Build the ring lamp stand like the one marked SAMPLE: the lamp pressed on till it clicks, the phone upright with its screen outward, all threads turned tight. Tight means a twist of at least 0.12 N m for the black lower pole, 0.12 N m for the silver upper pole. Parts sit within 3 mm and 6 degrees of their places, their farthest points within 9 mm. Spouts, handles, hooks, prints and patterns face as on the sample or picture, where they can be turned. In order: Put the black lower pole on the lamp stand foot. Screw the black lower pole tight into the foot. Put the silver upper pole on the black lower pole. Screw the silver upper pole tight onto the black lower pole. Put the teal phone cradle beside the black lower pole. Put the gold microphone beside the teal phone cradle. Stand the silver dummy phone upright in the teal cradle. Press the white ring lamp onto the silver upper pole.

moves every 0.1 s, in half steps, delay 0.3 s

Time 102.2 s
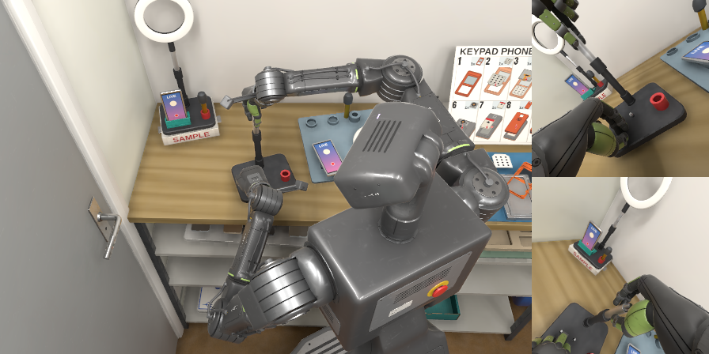C552 R480733482500600500447500585019t515531624i524563625m507566625r490542557l478541552e572690469 L479779459491596528531530410001t515459623i524444625m506444625r490460566l478461560e465775360

R501502503500408500500r500500502
R501502503500410500500t500504500i500496500m500496500r500499505l500500502 Lt500519505
R501502503500410500500t500505500i500494500m500495500
R499500502500408500500m500495500l500500501
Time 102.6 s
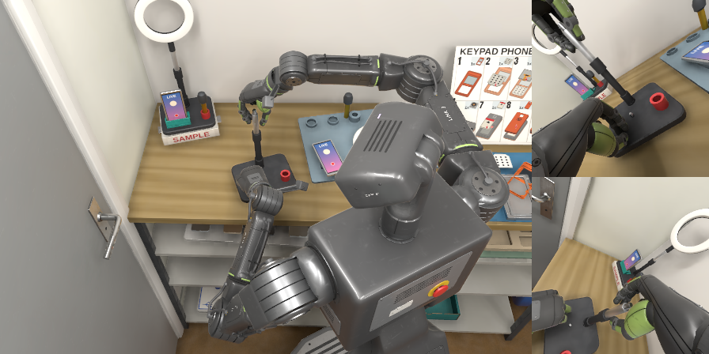C552 R480733482499600499404499528022t515529624i524565626m507566625r490541562l479539558e579697472 L479779459491596528531530410001t515459623i524444625m506444625r490460566l478461560e465775361

R499500502500414500500t500504500i500496500m500495500e424518477 Lt500520504
R499502502501428498500t500502499i500498499m500498499 Lt500521504
R501502503501460498500t501508497i499496498m499496497r500501498l500500498
R502500501502506501500t501514495i499494497m499495497r500500497l501500497 Lt499521503
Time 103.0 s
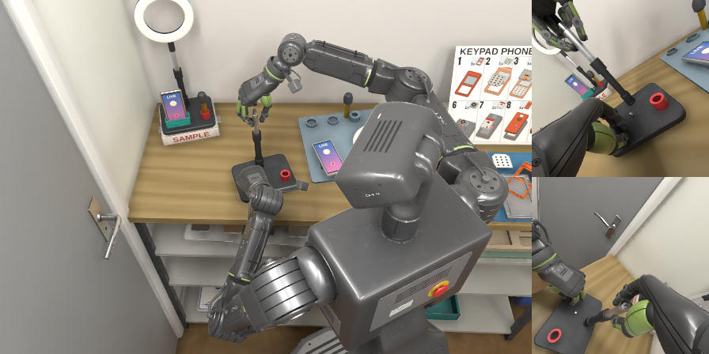C552 R481732482499600499407499462012t515533624i524559626m507561626r490540566l478539559e568702469 L480779459491595528531530410000t515459624i524444625m506444625r490460566l478461560e465775361

R502500501502550501500t501511496i499496498m500496498 Lt499522503
R502500501500578500500t501510497i499496499r500500497l501501497
R500498500500592500500r500500497 Lt499523504
R498498499499594502500t501510497i499494499m500494498l501501498e558474514 Lt499523504
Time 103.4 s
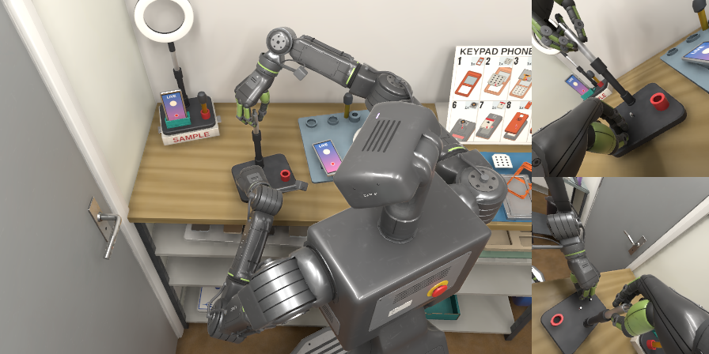C552 R480733482499600499414499449008t515535623i524557624m506560624r490540564l479539557e567703469 L479779459491595528531530410001t516459624i524444625m506444625r490460566l478461560e465775361

R498498499499592502500t501512496i499493498m499493498r500500497l500500498
R498498499499588502500t501514495i499493497m499492497l500500498e513450499
R498498499499590502500r500500497l500500498 Lt499524504
R497498501500592500500t502515495i498493497m500491497r500501497l500501498
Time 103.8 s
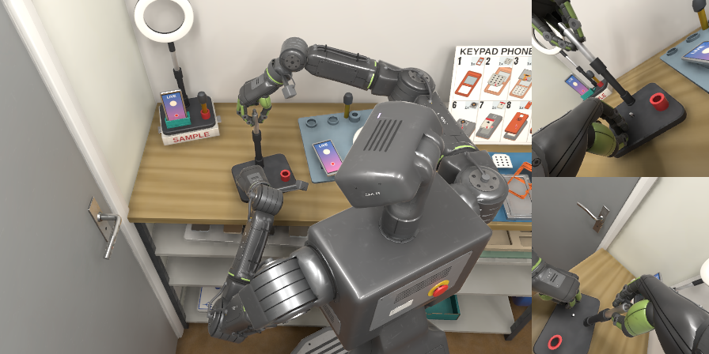C552 R481733482499600499401499512008t515536623i524557625m506560625r490540561l479540555e578699472 L479779459491595528531530410001t515460623i524444625m506444625r490460566l478461560e465775361

R497498501498600499500
R497498501499608502500e427470472
R496498502499612502500t501515495i499492497m500492496r499501499l500501499
R499498502500606500500t501512496i499493498m500493497 Lt499523504
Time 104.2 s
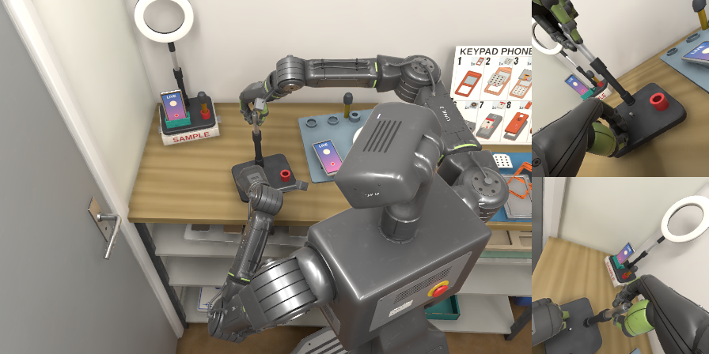C552 R480733482499600500430500571007t515536623i524557624m506559625r490541558l479540552e573691469 L479779459491595528531530410001t515460623i524444625m506444625r490460566l478461560e465775361

R499498502500588500500t500511497i499495499m500494498r499501499e421490456
R500498500500558500500t500509497i499496499m500496498
R500498500500506500500t500503499i500499499m500499499
R502498501500460500500t501499500i500501500m500501500r500499500 Lt499522504
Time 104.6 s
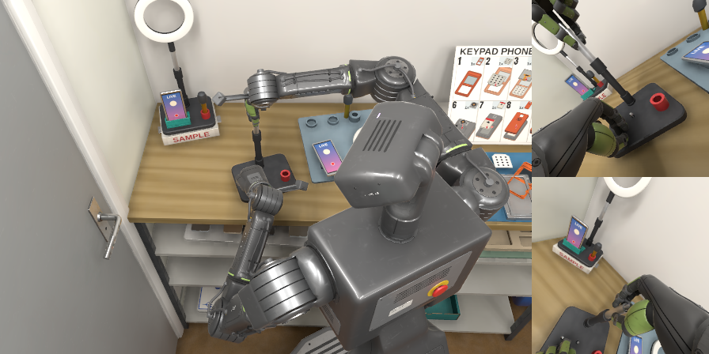C552 R480733482499600500501500600007t515535624i524556625m506559625r490542556l478542551e555687461 L479779459491595528531530410002t515460623i524444625m506444625r490460566l478461560e465775361

R504498500498422499500t501497500i500503500m500503500
R503500499498398499500t500496500i500505500m500504500
R503500499500388500500e591516540
R504500500500390500500i500503500r500500502l500499501
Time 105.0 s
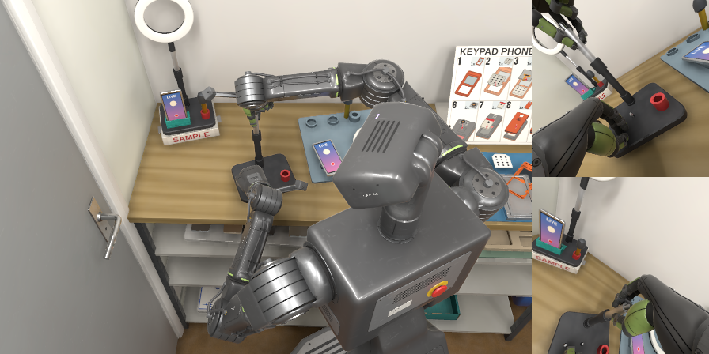C552 R480733482499600500496500600010t515534624i524557625m506561625r490541556l478542551e560688464 L479779459491595528531530410002t516460623i524444625m506444625r490460566l478461560e465775361

R504500500499396502500t500498500i500503500m500501500l501498503e564522522
R502500501499402502500r500499506l501498505 Lt499521504
R501498503499408502500i500503500r500499504
R501502503499410502500t500499501i500502501
